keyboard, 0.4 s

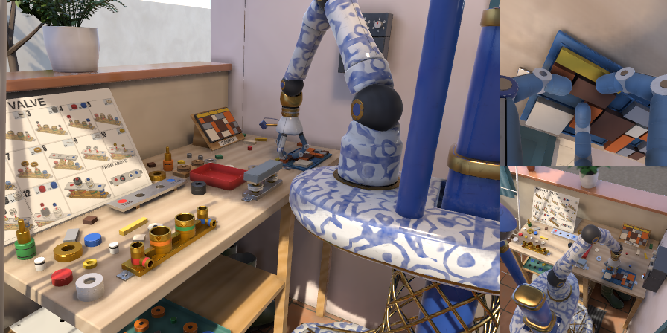R 142 395 1257, 0 100 0, 52 0 85, 29, tips 0 -22 131, 21 11 132, -20 10 132. Base. Camera 1193, 1 32 95, 100 -3 0

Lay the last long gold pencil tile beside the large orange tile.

> a16 r28 s20 q2 middle -1 1 0
